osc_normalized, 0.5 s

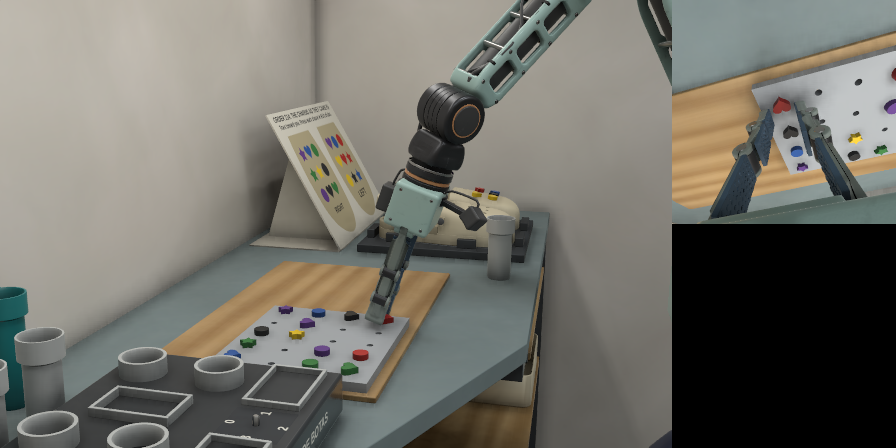R 502 169 47, 32 0 -95, 1 100 0, 30. Base. Camera 258 1241 401, 27 -94 -21, -96 -28 0

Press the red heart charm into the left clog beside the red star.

[0.000, 0.000, 0.000, 0.000, 0.000, 0.000, 0.86, 0.000, 0.000, 0.000]
